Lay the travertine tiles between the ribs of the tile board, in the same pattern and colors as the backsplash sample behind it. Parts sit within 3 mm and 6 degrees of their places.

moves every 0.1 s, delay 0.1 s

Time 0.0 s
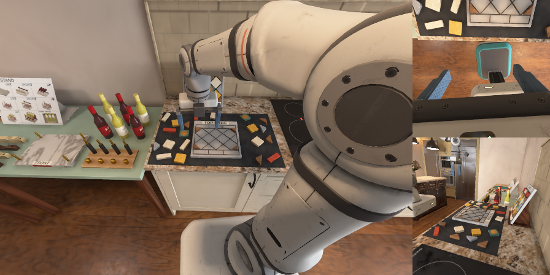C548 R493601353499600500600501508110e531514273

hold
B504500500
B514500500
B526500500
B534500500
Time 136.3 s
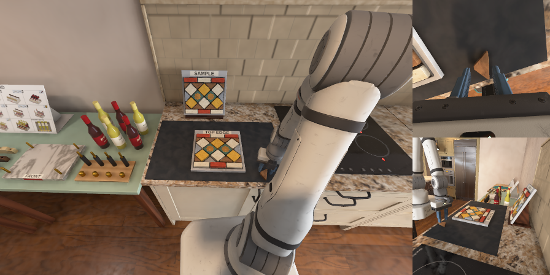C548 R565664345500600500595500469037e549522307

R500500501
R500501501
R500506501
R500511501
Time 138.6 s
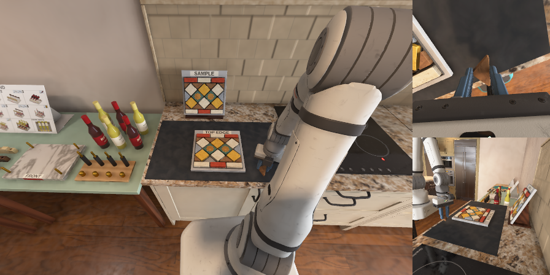C548 R559659348500600500590500456028e543520302

R451500515500529501500
R450501515501529501500
R451500514501529501500
R451500513500529501500
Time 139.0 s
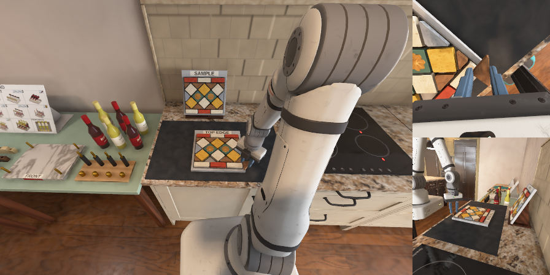C548 R539658354500600501565500424028e534520305

R450500514500530501500
R450500515500530501500
R451500514500529501500
R453501514500528501500
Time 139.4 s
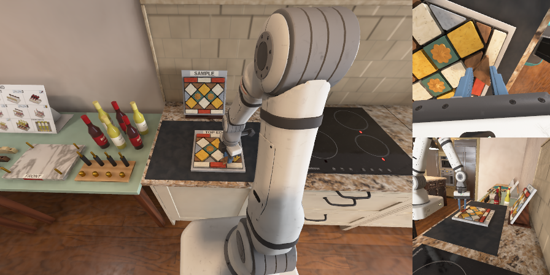C548 R518658360500600500527500404028e526522309

R460504511501524501500
R471506508501517500500
R485504504500509500500
R495501502
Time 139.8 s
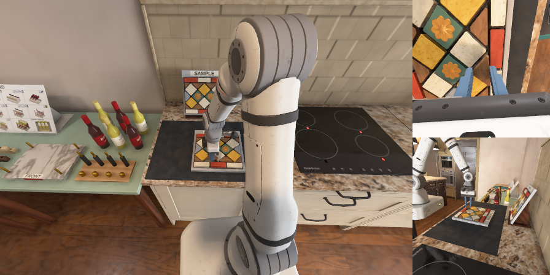C548 R504660364500600501498501400028e519525313

R500500501500501501500
hold
hold
R501505499
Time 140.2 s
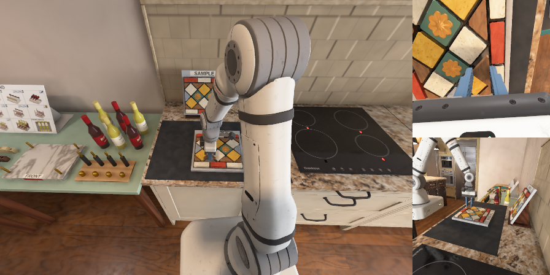C548 R503660364499600501496501400028e519525313

R501510499
R501512500
R500510500
R500507499
